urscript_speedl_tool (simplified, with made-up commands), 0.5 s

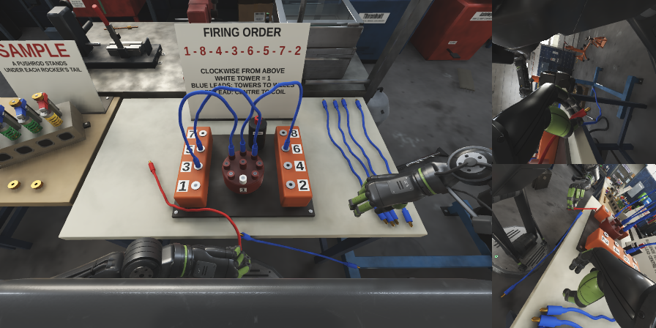R 320 518 188, 1 100 1, -100 1 0, 40, tips 15 19 124, 24 74 125, 6 74 125, -10 40 66, -21 39 59. L -18 557 79, 47 77 44, -84 24 48, 8, tips 17 -33 124, 24 -57 126, 7 -56 125, -10 -43 56, -22 -41 51. Base. Head 0 57. Camera 1429, 0 84 54, 100 0 0

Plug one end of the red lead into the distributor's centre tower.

right: speedl(in_tool([0.000, -0.001, 0.001, 0.00, 0.00, 0.00]), a=5)
right: rq_move(148)
right: set_thumb([0.000, 0.000, 0.000])
right: set_index([0.000, 0.000, 0.000])
right: set_middle([0.000, 0.000, 0.000])
right: set_ring([0.000, 0.000, 0.000])
right: set_little([0.000, 0.000, 0.000])
left: speedl(in_tool([-0.204, -0.069, 0.041, -0.28, -0.42, -0.16]), a=5)
left: rq_move(255)
left: set_thumb([-0.002, 0.002, 0.000])
left: set_index([0.000, 0.000, 0.000])
left: set_middle([0.000, 0.000, 0.000])
left: set_ring([0.000, 0.000, 0.000])
left: set_little([0.000, 0.000, 0.000])
set_base([0.000, 0.000, 0.000])
set_head([0.00, 0.00])
